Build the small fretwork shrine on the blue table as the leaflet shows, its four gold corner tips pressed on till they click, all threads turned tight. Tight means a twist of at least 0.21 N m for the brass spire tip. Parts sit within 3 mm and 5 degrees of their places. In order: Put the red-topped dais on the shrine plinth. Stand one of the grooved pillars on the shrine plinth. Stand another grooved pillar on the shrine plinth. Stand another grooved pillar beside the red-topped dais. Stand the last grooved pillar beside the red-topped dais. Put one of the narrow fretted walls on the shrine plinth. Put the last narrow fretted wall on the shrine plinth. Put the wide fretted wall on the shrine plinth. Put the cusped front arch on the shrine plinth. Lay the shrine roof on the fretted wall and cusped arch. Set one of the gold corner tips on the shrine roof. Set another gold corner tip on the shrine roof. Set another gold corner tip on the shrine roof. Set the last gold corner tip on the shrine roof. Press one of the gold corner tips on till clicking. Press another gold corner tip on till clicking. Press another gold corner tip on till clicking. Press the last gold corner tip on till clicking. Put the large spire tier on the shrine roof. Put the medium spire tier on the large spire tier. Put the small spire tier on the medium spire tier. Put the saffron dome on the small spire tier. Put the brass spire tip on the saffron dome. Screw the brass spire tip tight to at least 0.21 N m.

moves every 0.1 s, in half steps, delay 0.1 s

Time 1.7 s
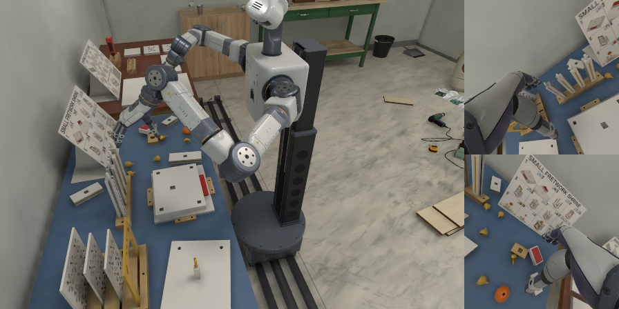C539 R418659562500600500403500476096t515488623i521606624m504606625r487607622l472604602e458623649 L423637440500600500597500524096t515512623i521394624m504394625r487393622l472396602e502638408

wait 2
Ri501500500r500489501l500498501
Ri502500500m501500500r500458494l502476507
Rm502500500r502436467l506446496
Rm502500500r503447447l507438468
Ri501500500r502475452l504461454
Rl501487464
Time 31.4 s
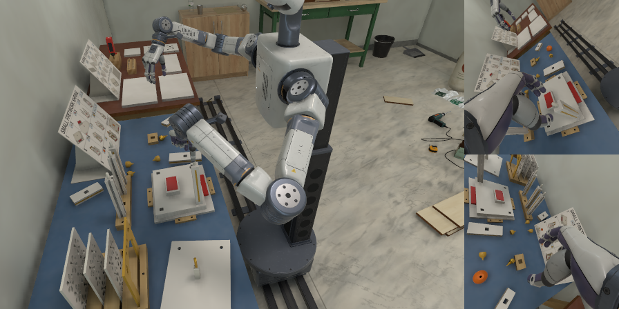C539 R413643567500600500456500410070t516504625i524590626m506589625r490540566l478539560e485628627 L462652441500600503536503407047t515484624i524422625m507422626r490460566l479461559e528638371

L431466486498460499500
L421480483500460500500
L419488482500460500500
L419490482500460500500
L417490481497460501500
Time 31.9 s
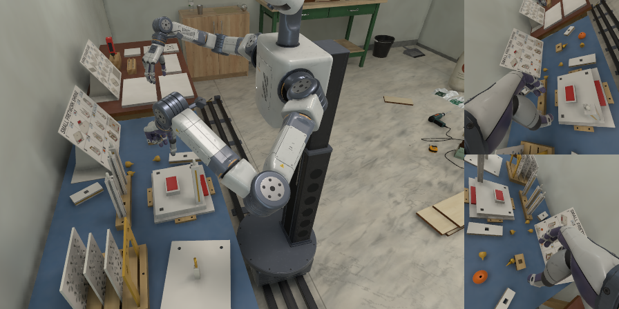C539 R413643567500600500456500410070t516504625i524590626m506589625r490540566l478539560e485628627 L444645437500600502566502425047t515484624i524422625m507422626r490460566l479461559e518634374

L417490481497460501500
L417490481497458501500
L417492481497458501500
L417490481499460502500
L419492484499460502500e457480527
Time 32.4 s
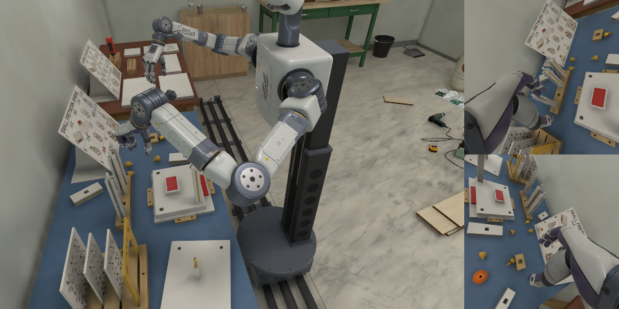C539 R413643567500600500456500410070t516504625i524590626m506589625r490540566l478539560e485628627 L423642432500600501588501452047t515484624i524422625m507422626r490460566l479461559e507632380

L421496483497460501500
L425504484498460499500
L433512485500460500500
L439524487499460502500
L447536488497460501500
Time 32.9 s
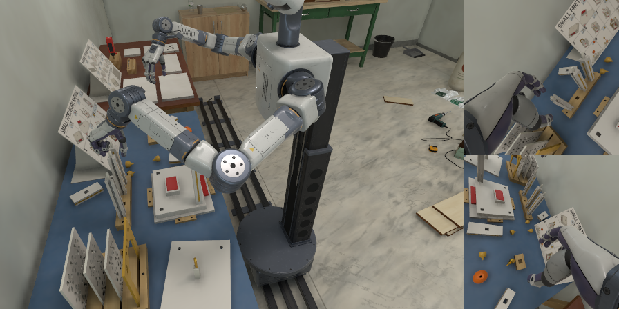C539 R413643567500600500456500410070t516504625i524590626m506589625r490540566l478539560e485628627 L404642428500600501599500486047t515484624i524422625m507422626r490460566l479461559e496628388

L457552491497460501500
L467566492498460499500
L477574494498464499500
L486566497500470500500
L496546501499482502500
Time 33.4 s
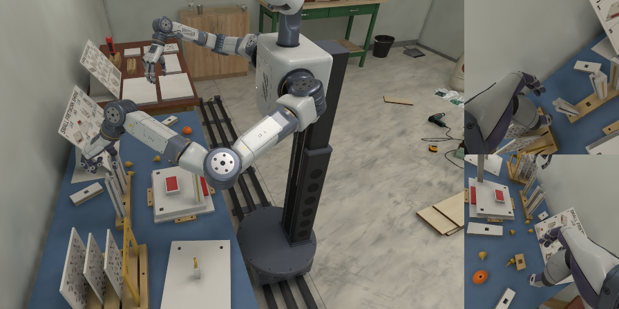C539 R413643567500600500456500410070t516504625i524590626m506589625r490540566l478539560e485628627 L395657426500600500598500519047t515484624i524422625m507422626r490460566l479461559e491632395

L500522500499492502500
hold
hold
hold
L498514506t500499500m500501500
L497530509t501493499i500503500m500504499r500500499
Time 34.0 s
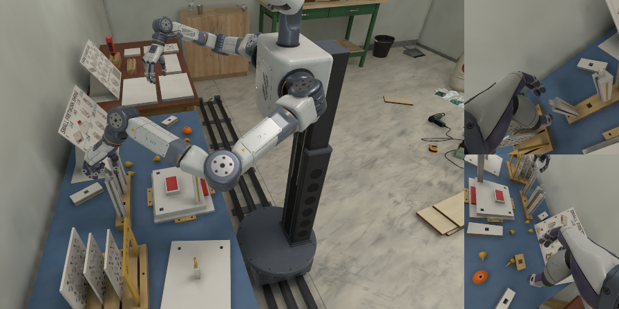C539 R413643567500600500456500410070t516504625i524590626m506589625r490540566l478539560e485628627 L395661426500600500597500525047t515484624i524422625m507422626r490460566l479461559e491635396

L498548512t500497500m500503500r500500501
L499554510t500492499i500504500m500504499r500500499e502518505
L499550508501500498500t500497500i500504500m500504500r500500501
L499536502t500490500i500512500m500512500
L500518500t500493500i500509500m500509500
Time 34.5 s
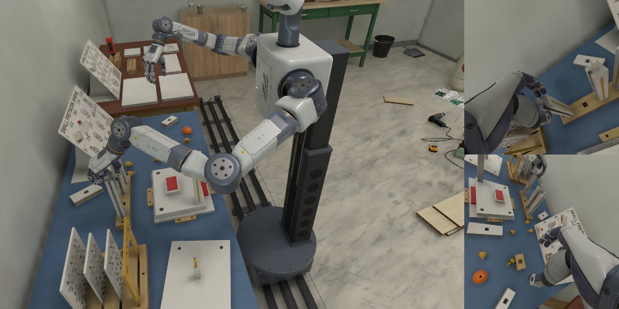C539 R413643567500600500456500410070t516504625i524590626m506589625r490540566l478539560e485628627 L394672428500600500597500524036t515477624i524426625m507427625r490460566l479461559e492639397

Lt501488498i499506499m499505498r500500498l500499499
Lt502476492i498511496m499510495r500500497l500500498
Lt503468487i498515495m499514494l501500497
Lt503471488m500515494r500500497l501500497
Li498516495m500516494r500500497
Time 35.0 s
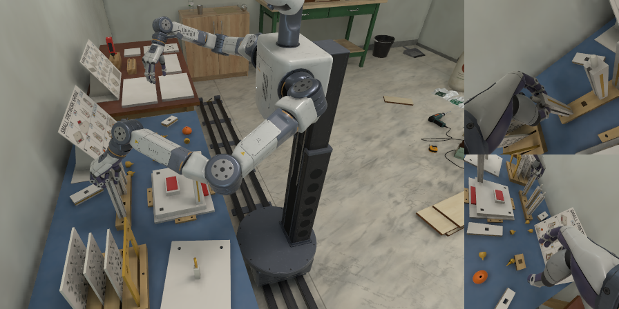C539 R413643567500600500456500410070t516504625i524590626m506589625r490540566l478539560e485628627 L394674428500600500597499525020t515469623i523434625m506434624r490460564l479461558e492640398

Lr500500497l500500498
Lr500500497l500500498
Ll500500498
Lm498515494r500499497l500499498
hold
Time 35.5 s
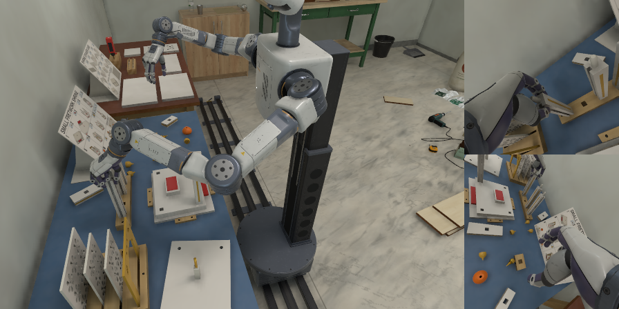C539 R413643567500600500456500410070t516504625i524590626m506589625r490540566l478539560e485628627 L394674428500600500597499525019t515469623i523435625m507435625r490460560l479461554e492640398

hold
L500488500r500499498l500499498
L500472500
L499450502500502500500
L501432503500506500500r499499499l500499499
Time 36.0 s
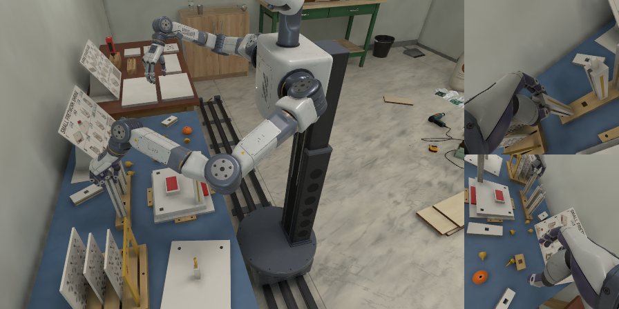C539 R413643567500600500456500410070t516504625i524590626m506589625r490540566l478539560e485628627 L394672428500600500597499525019t515469623i523435625m506435625r490459557l478459551e492639397

L504410506500518500500
L509398510500530500500
L519400519500538500500
L526416528500542500500e499460485
L534438537500542500500
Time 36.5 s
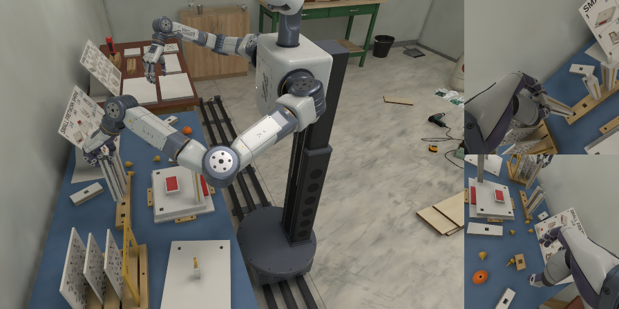C539 R413643567500600500456500410070t516504625i524590626m506589625r490540566l478539560e485628627 L396650430500600500600500506019t515469623i523435625m506435625r490458556l478458551e490630395

L540454544500542500500
L546474550501542498500t502472488r500499500
L550488556501542498500
L555504562501540498500
L559516567500540500500
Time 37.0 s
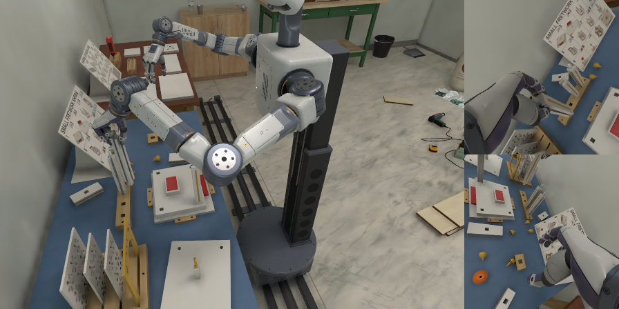C539 R413643567500600500456500410070t516504625i524590626m506589625r490540566l478539560e485628627 L407640442500600499595500470019t515469623i523435625m506435625r490457556l478458551e491627393

L564526571502542501500
L567534575503542499500
L569536575501542498500
L568538577501542498500
L568538577501542498500
